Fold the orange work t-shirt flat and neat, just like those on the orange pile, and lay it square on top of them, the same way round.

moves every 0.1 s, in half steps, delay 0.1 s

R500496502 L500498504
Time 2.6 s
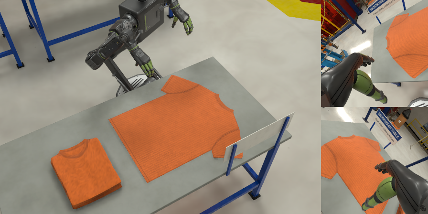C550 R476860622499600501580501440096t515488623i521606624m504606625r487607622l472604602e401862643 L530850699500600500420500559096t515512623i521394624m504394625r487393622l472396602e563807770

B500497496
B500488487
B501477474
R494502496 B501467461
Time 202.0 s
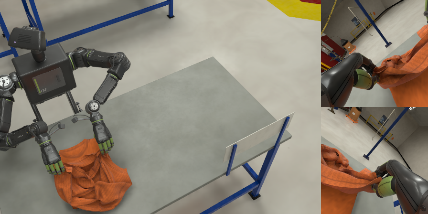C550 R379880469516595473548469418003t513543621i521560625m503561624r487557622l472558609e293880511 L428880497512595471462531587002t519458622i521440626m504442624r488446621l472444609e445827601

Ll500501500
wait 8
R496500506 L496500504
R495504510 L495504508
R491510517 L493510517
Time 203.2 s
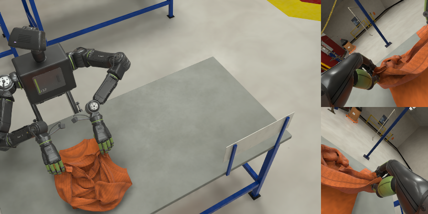C550 R379880470516595473548469418003t513543621i521560625m503561624r487557622l472558609e293880511 L427880497512595471462531587002t519458622i522440626m503442624r488446621l472445609e445827601

R488514523 L490516525
R484522531 L484522533
R481528537e472518506 L481528539
R479532542 L479532544498500498500
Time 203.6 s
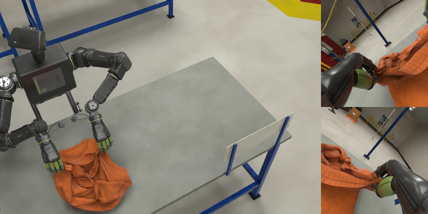C550 R376884474516595473548469418003t513543621i521560625m503561624r487557622l472558609e290883512 L425884502512595471462531587002t519458622i522440626m503442624r488446621l472445609e447828603

R477534544498500500500 L477534546
R477536546 L475536546
R475536546 L475536546
R475536546500500500500 L477534546
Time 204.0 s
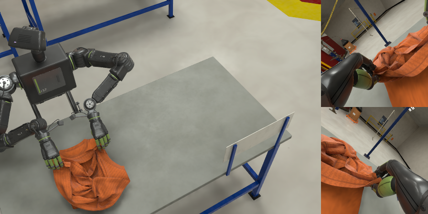C550 R372892484516595472548467418003t513543621i521560625m503561624r487557622l472558609e283889514 L420892511513595470462533587002t519458622i522440626m503442624r488446621l472445609e450832605

R475534544 L477534546500502500500
R475534544500500498500 L475534546e504516502
R477534544 L475534544498500498500e504516498
R479532542498500500500 L477532540
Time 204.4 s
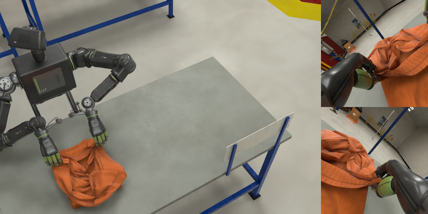C550 R366900493517594471548467419003t513543621i521560625m503561624r487557622l472558609e276894518 L415900521513594470463533587002t519458622i522440626m503442624r488446621l472445609e452836607

R479528538 L479528538
R482524531 L482524531
R488518523 L488518525
R491512517 L491512517
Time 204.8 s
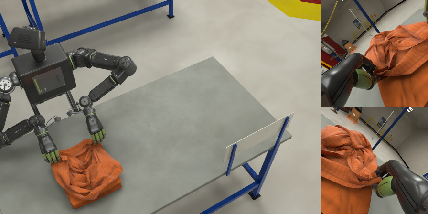C550 R361907502517594470548466419003t513543621i521560625m503561624r487557622l472558609e271899523 L410907529513594469463534586002t519458622i522440626m503442624r488446621l472445609e453841606

R495506510 L495506510t499483493
hold
R498498502
R498498502 L498498502
